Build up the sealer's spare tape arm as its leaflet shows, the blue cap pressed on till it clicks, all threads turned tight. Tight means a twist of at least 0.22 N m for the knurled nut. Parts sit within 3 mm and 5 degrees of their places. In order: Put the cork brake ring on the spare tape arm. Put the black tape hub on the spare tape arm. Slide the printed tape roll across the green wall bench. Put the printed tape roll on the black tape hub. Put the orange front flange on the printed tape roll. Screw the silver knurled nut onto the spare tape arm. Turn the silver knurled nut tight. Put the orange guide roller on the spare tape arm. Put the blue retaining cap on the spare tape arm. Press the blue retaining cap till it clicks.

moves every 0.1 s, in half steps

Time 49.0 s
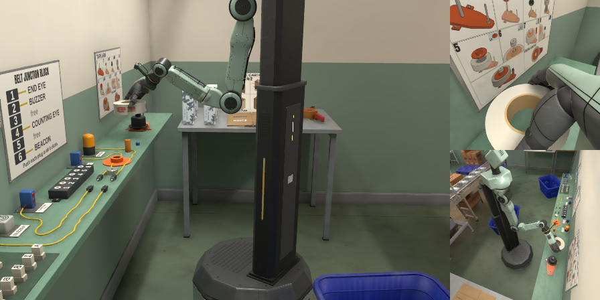C516 R385593776445582483473501596115t521472640i527637643m504636644r483633642e506586752

R509472600502516502500
R511478602502516500500t497514505m502487503r502493502
R511480600502516500500
R510494590502516500500
R508512574500514500500t497513504r501492502
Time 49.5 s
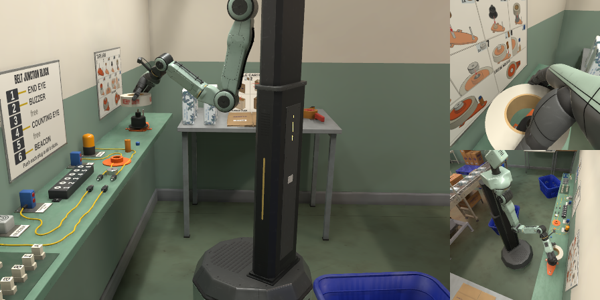C516 R388590803443582491486501599115t520472640i528637643m504636645r484633642e501585756

R505526546
R504530518502504500500
R504520502
R502504498t496511504i498481506m502486503r502492503
hold
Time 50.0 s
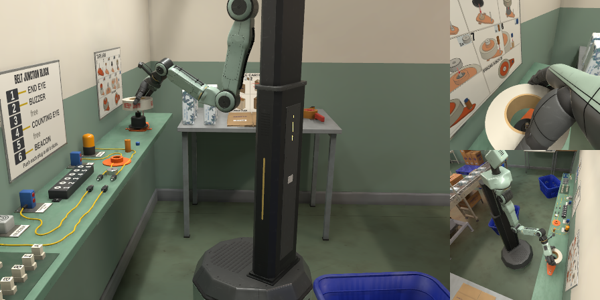C516 R388595807443582493489501599115t520473640i528637643m504636645r484633642e503585756

hold
R500506500502500504500t497512504i497481506r502490503
R502518500504500508500
R504536500
R502544500
